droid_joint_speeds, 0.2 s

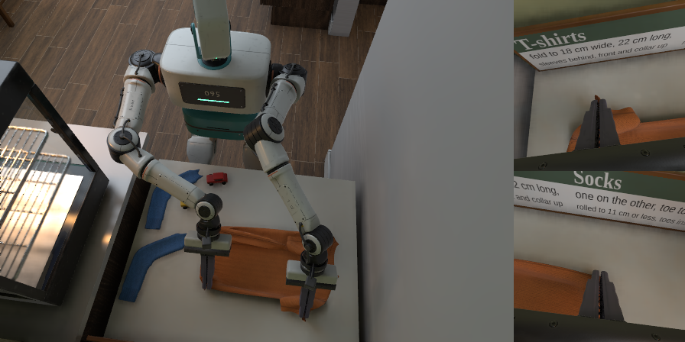R joints 91 -1 -102 66 -125 66 -101, 661 51 767, 65 1 -76, 0 -100 -2, 3. L joints 111 -15 131 67 82 45 127, 711 341 799, 54 1 -84, 0 -100 -1, 3. Torso joints 195. Base. Camera 857 208 1829, -49 -4 -87, -11 99 1

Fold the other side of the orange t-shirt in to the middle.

[0.04, 0.11, -0.15, 0.45, -0.41, 0.08, 0.49, 0.98, 0.32, -0.15, 0.16, 0.65, 0.32, -0.12, -0.56, 0.99, 0.000, 0.000, 0.000, 0.00]
